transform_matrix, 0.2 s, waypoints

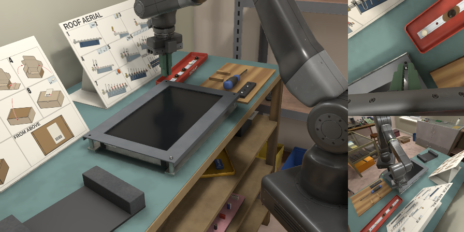R 634 205 80, 0 1 -100, 25 -97 -1, 7. Base. Camera -507 599 549, 83 -30 -47, -36 -93 -4
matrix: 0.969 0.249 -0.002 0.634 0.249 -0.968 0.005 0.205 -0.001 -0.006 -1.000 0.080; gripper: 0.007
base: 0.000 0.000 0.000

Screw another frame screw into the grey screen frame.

matrix: 0.969 0.249 -0.003 0.633 0.249 -0.968 0.005 0.206 -0.002 -0.006 -1.000 0.068; gripper: 0.005
